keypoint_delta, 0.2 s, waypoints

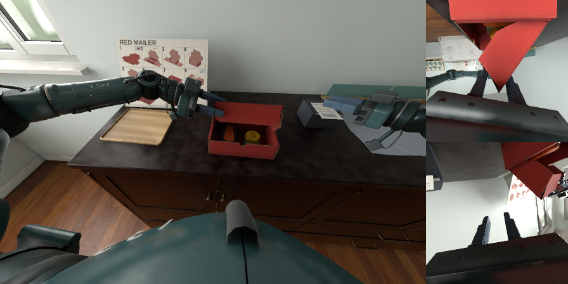R 349 216 379, -63 17 76, -77 -2 -63, 30. L 23 239 382, 95 32 -3, 12 -27 95, 38. Base. Head 9 46. Camera 400, 0 72 70, 100 0 0

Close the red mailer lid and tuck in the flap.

R533506506501528493503487507 L497520483501490504503503518 B500500500 E501500
